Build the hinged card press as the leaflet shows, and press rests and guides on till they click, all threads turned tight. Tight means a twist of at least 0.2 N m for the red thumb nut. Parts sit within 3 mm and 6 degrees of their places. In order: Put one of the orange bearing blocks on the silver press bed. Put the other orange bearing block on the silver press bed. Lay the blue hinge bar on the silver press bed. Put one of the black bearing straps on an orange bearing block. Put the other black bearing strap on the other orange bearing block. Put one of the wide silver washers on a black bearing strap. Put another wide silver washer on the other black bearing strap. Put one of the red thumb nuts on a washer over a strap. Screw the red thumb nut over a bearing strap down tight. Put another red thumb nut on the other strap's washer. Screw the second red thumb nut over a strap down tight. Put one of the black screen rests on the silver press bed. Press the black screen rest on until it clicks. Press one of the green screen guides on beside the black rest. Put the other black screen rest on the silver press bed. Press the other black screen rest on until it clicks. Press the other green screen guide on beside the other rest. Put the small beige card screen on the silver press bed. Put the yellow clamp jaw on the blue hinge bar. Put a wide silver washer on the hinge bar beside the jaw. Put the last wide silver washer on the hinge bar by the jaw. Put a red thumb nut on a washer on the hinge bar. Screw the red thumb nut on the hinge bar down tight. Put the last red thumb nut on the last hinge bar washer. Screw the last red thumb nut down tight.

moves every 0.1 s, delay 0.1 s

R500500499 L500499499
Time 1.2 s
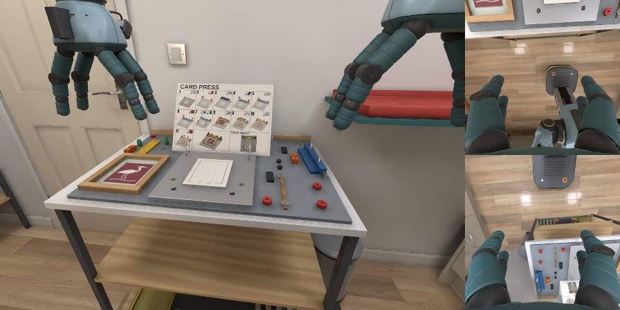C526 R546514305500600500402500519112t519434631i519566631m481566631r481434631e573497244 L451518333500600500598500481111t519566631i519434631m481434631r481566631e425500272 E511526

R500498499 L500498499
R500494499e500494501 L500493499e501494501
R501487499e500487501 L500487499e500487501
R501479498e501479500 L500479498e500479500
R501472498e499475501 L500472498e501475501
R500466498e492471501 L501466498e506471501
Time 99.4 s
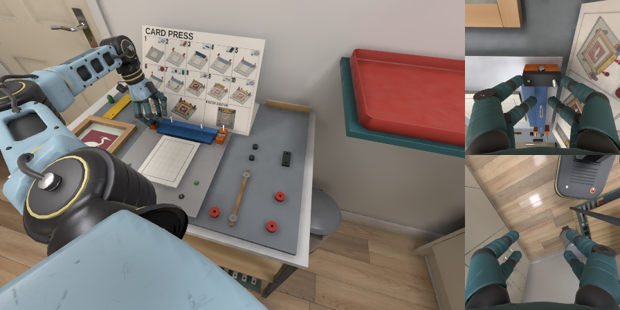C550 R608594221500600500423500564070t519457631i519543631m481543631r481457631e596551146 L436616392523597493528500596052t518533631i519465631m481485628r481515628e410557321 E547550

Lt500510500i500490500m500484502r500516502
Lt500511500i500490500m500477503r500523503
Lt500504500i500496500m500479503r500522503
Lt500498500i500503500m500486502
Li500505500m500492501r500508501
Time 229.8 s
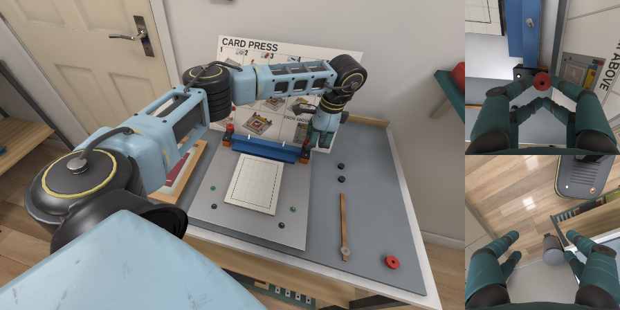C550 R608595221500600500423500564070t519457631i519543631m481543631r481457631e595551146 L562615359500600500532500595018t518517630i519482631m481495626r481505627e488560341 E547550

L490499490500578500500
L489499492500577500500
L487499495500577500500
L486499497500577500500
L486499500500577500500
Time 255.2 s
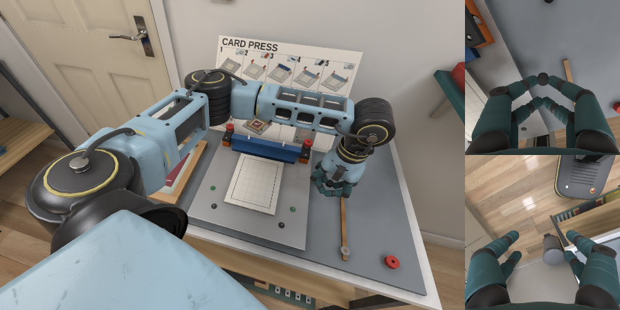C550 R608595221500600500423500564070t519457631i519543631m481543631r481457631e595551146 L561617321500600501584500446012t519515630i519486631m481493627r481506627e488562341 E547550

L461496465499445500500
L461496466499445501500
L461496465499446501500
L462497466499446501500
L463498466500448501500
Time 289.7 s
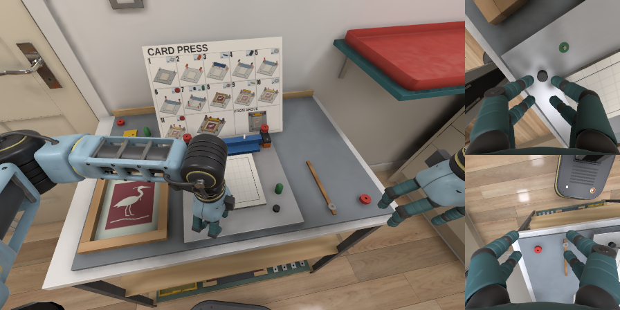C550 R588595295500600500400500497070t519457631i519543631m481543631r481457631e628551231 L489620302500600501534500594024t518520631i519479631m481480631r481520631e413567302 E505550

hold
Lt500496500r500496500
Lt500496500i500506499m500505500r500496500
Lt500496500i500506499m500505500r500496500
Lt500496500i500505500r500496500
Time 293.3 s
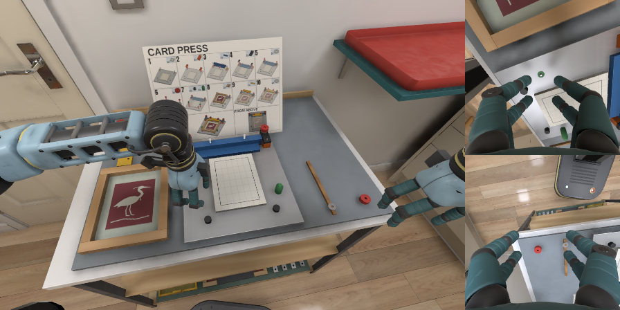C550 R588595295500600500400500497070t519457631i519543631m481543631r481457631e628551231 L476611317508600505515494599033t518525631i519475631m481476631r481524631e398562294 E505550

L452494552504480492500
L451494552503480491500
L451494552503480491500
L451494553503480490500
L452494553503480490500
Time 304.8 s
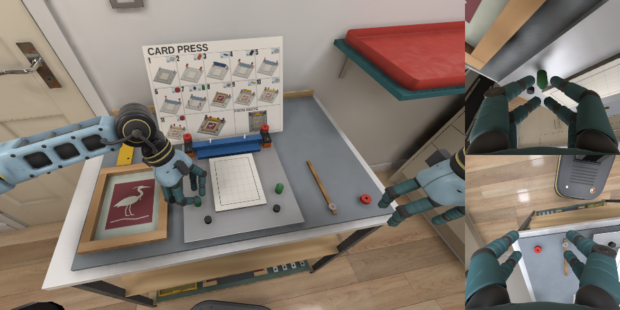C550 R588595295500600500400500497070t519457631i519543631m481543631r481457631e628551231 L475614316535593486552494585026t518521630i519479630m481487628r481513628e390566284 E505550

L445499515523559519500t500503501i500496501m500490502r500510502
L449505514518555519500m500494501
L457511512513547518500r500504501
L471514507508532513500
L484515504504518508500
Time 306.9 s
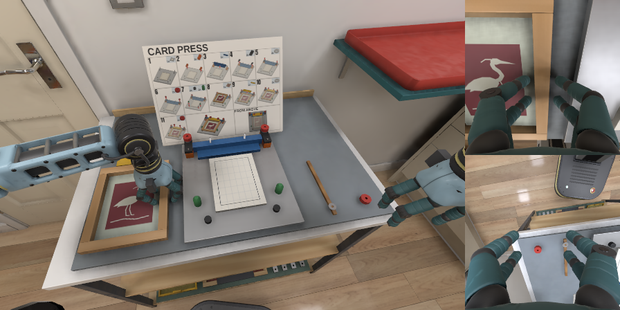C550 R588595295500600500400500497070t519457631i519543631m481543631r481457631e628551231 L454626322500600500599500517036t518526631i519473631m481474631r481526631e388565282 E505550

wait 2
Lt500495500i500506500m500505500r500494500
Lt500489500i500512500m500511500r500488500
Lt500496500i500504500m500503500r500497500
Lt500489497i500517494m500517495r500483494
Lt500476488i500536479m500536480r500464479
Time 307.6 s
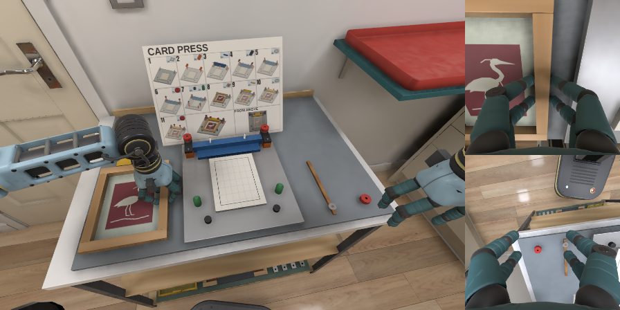C550 R588595295500600500400500497070t519457631i519543631m481543631r481457631e628551231 L454626322500600500599500517021t518519631i519481631m481481631r481519631e388565282 E505550

Lt500465477i500549459m500548460r500451459
L500499499t500464475i500549456m500549456r500451455
L500495499t500465476
L500490499
L500483499e499492501
L499477499e500489502
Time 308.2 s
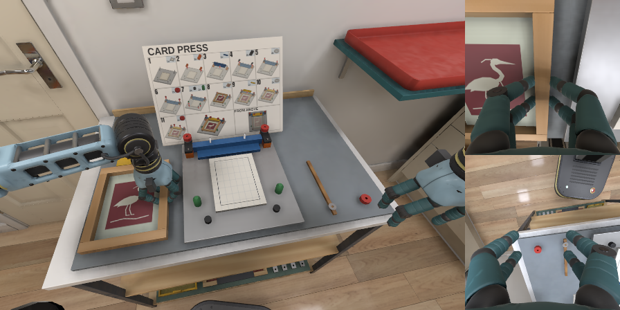C550 R588595295500600500400500497070t519457631i519543631m481543631r481457631e628551231 L454625322500600500599500517014t518515629i519484630m481484630r481515630e388565282 E505550

L499475499
L499477499
L500483499
hold
hold
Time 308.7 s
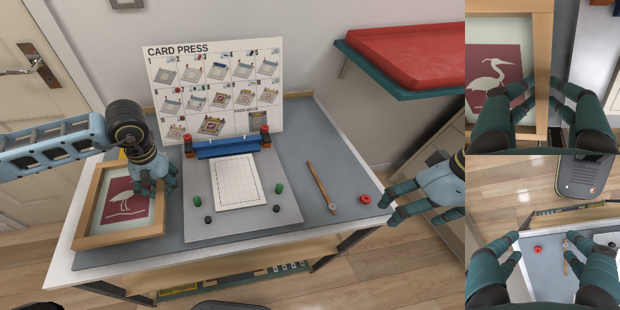C550 R588595295500600500400500497070t519457631i519543631m481543631r481457631e628551231 L453617322501600500599499517014t518515629i519484630m481484630r481515630e387561282 E505550

hold
L500499499t501466478i500549455m500549455r500452456
L500499499500500501500
hold
hold
L503490500
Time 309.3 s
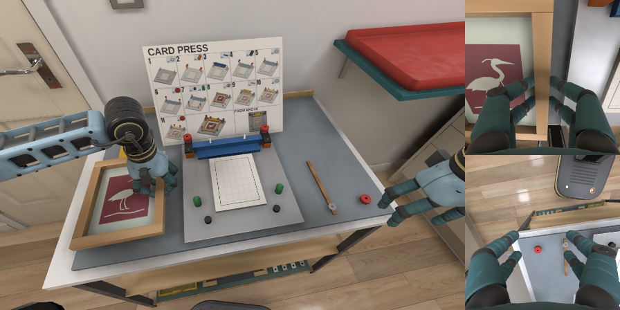C550 R588595295500600500400500497070t519457631i519543631m481543631r481457631e628551231 L454616322500600500599500517014t519515629i519484630m481484630r481515630e388561282 E505550

L509481501
L524475505500500501500
L540475508
L555481511
L563488513499500502500
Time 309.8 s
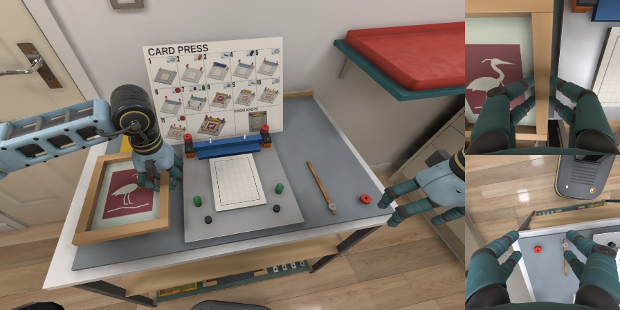C550 R588595295500600500400500497070t519457631i519543631m481543631r481457631e628551231 L462609324500600500599500517014t519515629i519484630m481484630r481515630e396561291 E505550

L567494514
L568497514
L569499514500500501500
L568499514
L568499513501500501500
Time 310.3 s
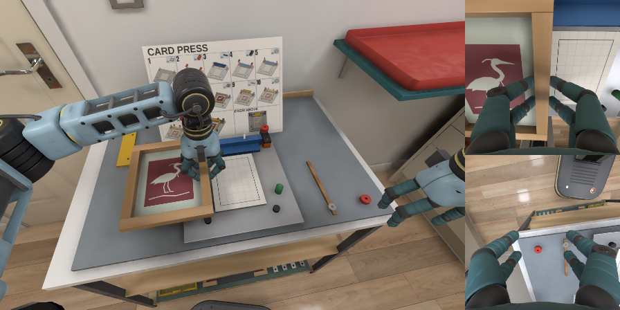C550 R588595295500600500400500497070t519457631i519543631m481543631r481457631e628551231 L488607329498600498599503517014t519515629i519484630m481484630r481515630e420561306 E505550

L568500513501500501500
L568500514
L566502514500500501500
L557504512
L545507509
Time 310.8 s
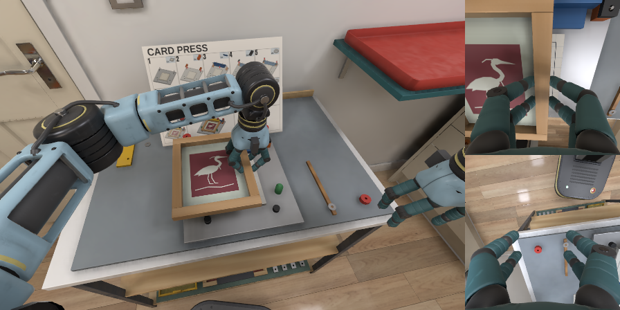C550 R587595295500600500400500497070t519457631i519543631m481543631r481457631e628551231 L512607335496600498598504517014t519515629i519484630m481484630r481515630e442560309 E505550

L529509505
L515511503
L505510501t499467479m500548454
L500508501
L499505500
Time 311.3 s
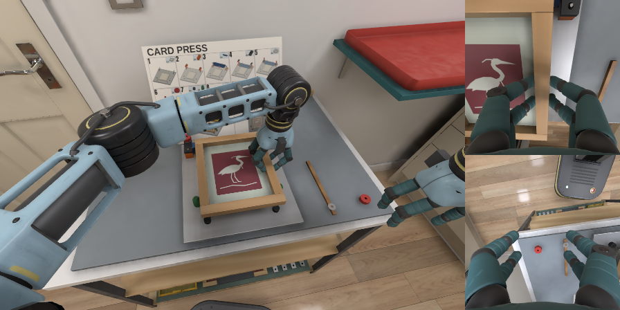C550 R587595295500600500400500497070t519457631i519543631m481543631r481457631e628551231 L524611337496600498598504517014t518515629i519484630m481484630r481515630e456560308 E505550

L499503499
hold
hold
hold
hold
hold
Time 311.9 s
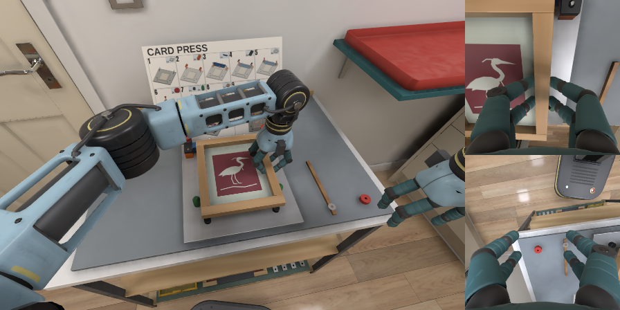C550 R587595295500600500400500497070t519457631i519543631m481543631r481457631e628551231 L524613337496600498598504517014t518515629i519484630m481484630r481515630e456561308 E505550

L498499499
L497499499
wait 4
L499502499500499501500
L499505498
L500508498
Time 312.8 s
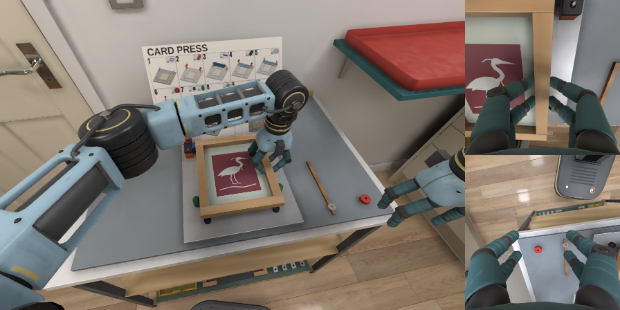C550 R587595295500600500400500497070t519457631i519543631m481543631r481457631e628551231 L524613338496600498598504517014t518515629i519484630m481484630r481515630e455561308 E505550

L499510498
L499512499
L499513499
L499512501
L499510501t501467479m500549453
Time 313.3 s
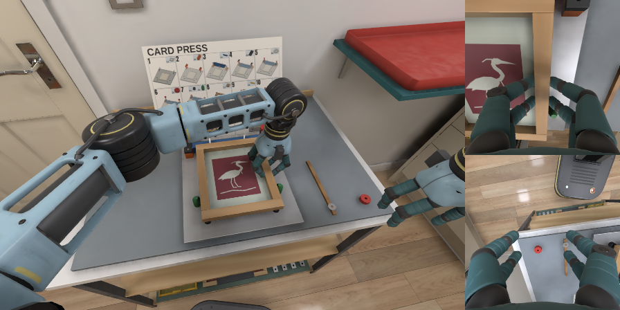C550 R587595295500600500400500497070t519457631i519543631m481543631r481457631e628551231 L524617337496600498598505518014t518515629i519484630m481484630r481515630e456563307 E505550

L498506501
hold
hold
hold
L499501500t500474486i500542469m500542468r500459470
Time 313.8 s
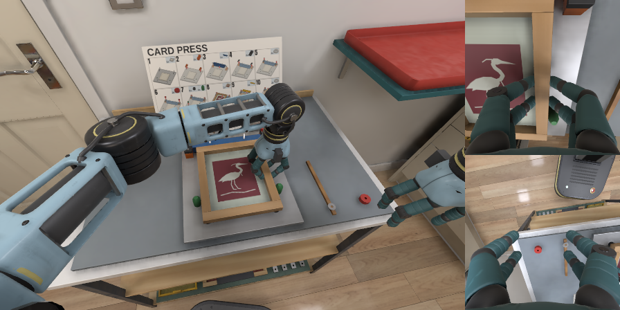C550 R587595295500600500400500497070t519457631i519543631m481543631r481457631e628551231 L524620338496600498598504518014t519515629i519484630m481484630r481515630e456564307 E505550

Lt500491497i500517493m500517493r500484493
Lt500501500i500499500m500499500r500501500
Lt500503500i500497500m500497500r500503500
Lt500504500i500496500m500496500r500504500
Lt500503500r500503500
hold
Li500497500
hold
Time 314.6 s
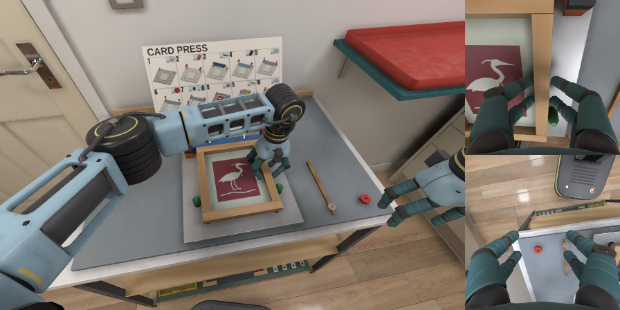C550 R587595295500600500400500497070t519457631i519543631m481543631r481457631e628551231 L524620338495600498598505518024t519520629i519480630m481479630r481520630e457564307 E505550

Li500499500
Lt500501500i500498500m500498500r500503500
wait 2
Lt500502501m500498500
Lt500503502i500499501r500502501
L498498499t500509502i500493501m500493501r500507501
L498491499t500515501i500485501m500486501r500515501
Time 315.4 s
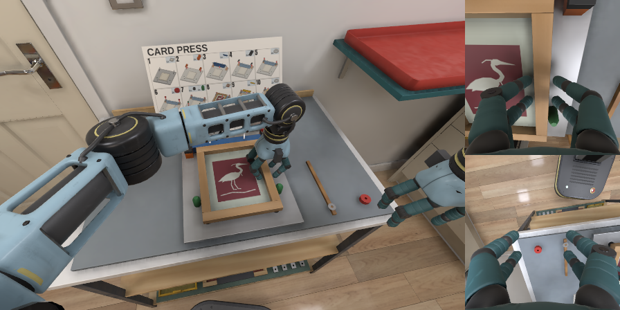C550 R587595295500600500400500497070t519457631i519543631m481543631r481457631e628551231 L524620338495600498598505518031t519524631i519476630m481476630r481524630e457564307 E505550

L495482500i500485500
L484473503i500491500m500491500
L471470507
L465474509
L466482508
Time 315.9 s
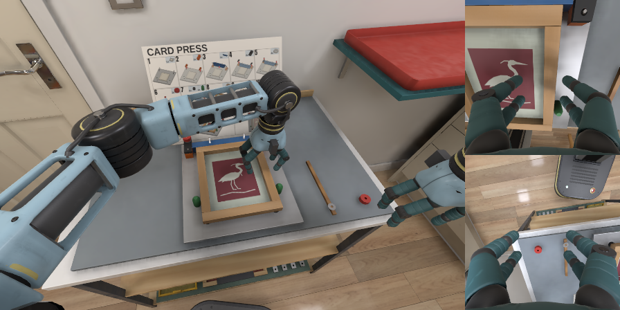C550 R587595295500600500400500497070t519457631i519543631m481543631r481457631e628551231 L519613339496600498598505518059t519537631i519462631m481463631r481538631e452561308 E505550

L477490505
L487495502
hold
hold
hold
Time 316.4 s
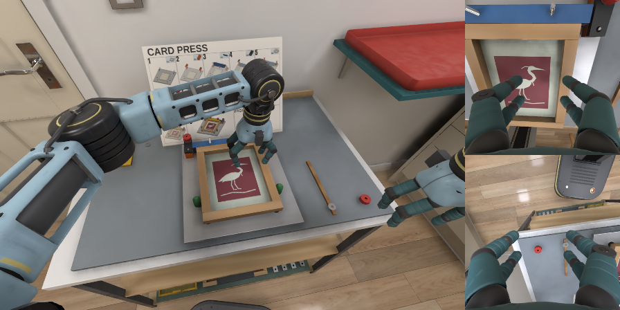C550 R587595295500600500400500497070t519457631i519543631m481543631r481457631e628551231 L512609341495600498598505518059t519538631i519462631m481462631r481538631e445559309 E505550

hold
Lt500502500i500498500m500498500r500502500
Lt500509501i500491501m500491501r500508501
Lt500518502i500482502m500481502r500518502
Lt500523500i500476500m500476500r500524500
Lt500519499i500480499m500480499r500521499
Lt500511498m500488498
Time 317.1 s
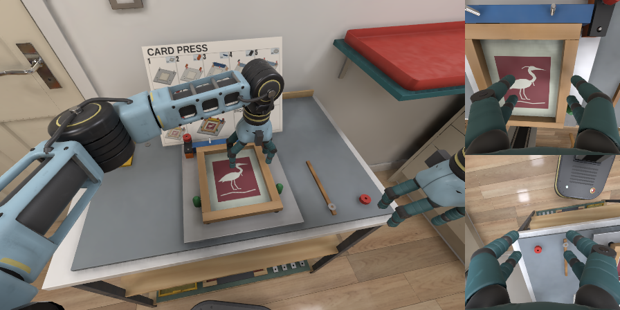C550 R587595295500600500400500497070t519457631i519543631m481543631r481457631e628551231 L512609341495600498598505518092t519555633i519446633m481446633r481553633e445559309 E505550

hold
hold
hold
L488500499t500488500i500511500m500511500r500488500
L475501500i500512500
L456502501t500489499i500510499m500511499r500490499
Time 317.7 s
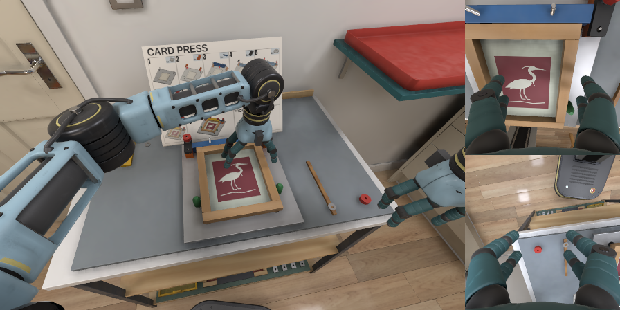C550 R587595295500600500400500497070t519457631i519543631m481543631r481457631e628551231 L511609341495600498598505518110t519563631i519437632m481437632r481564632e444559309 E505550

L442503502500500499500t500489499i500510499m500510499r500491499
L432504503t500488496i500511499m500511499r500490499
L427505503500500499500t500487489i500512494m500512493r500489496
L425505504t500490489i500513488m500513487r500488489
L425505506t500494492i500507491m500507491r500487487
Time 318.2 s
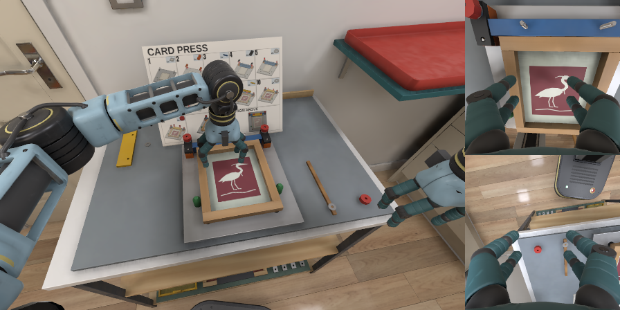C550 R587595295500600500400500497070t519457631i519543631m481543631r481457631e628551231 L488611343497600499598503518066t519540624i519457628m481457628r481545629e420561306 E505550

L426504510500501500500t500494494i500505492m500505492r500494492
L426505513i500506493m500506494r500494493
L427505517501501499500t500498500i500505499m500505499r500497500
L428505520t500490497i500516495m500516495r500484495
L429504524t500497499i500504499m500504499r500496499
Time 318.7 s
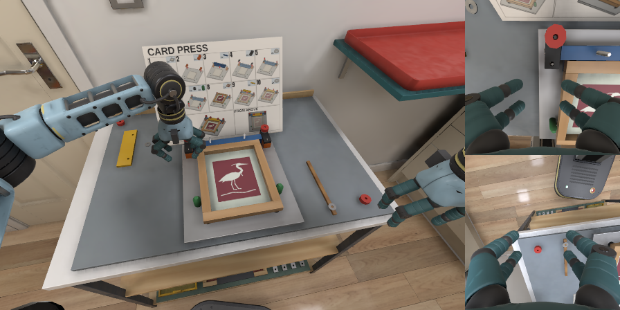C550 R588595295500600500400500497070t519457631i519543631m481543631r481457631e628551231 L462613347498600499599502517050t519533617i519466618m481466618r481534618e404561298 E505550

L430504527t500493497i500510496m500510496r500490496
L431504529500500500500t500505500i500494499m500494499r500506499
L432505530501500499500
L433507530
L435509529
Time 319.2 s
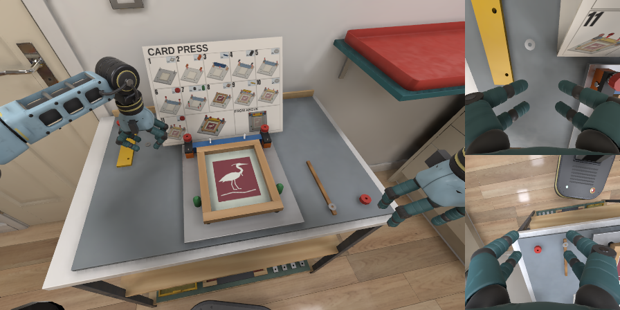C550 R588595295500600500400500497070t519457631i519543631m481543631r481457631e628551231 L434615358499600499599501517042t519530615i519471616m481471615r481529616e396560292 E505550

L443515525
L455520520501500500500
L471522513
L485520507
L494515502
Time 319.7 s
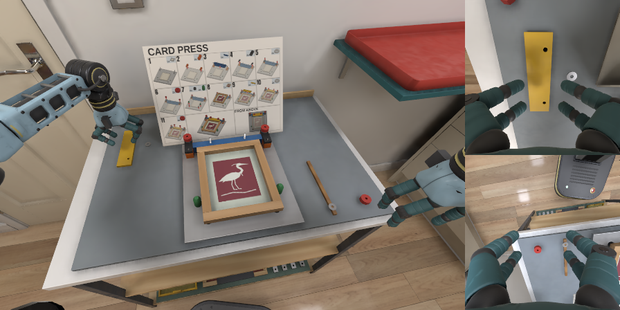C550 R588595295500600500400500497070t519457631i519543631m481543631r481457631e628551231 L413622368501600499599499517047t519532615i519468615m481469615r481532616e398562293 E505550

L499510500
L501506499
L501504499
hold
hold
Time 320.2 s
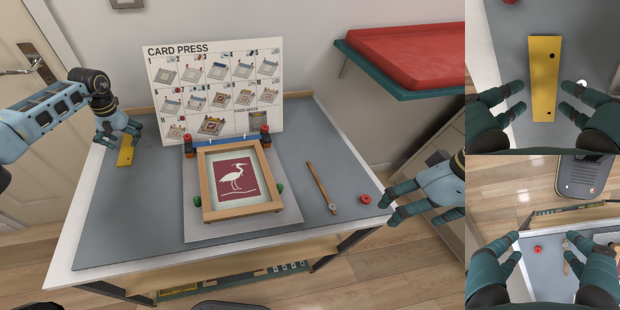C550 R588595295500600500400500497070t519457631i519543631m481543631r481457631e628551231 L412625368500600500599500517047t519532615i519468615m481469615r481532616e398563293 E505550

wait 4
L501499499
hold
hold
hold
L501506499
L502513498
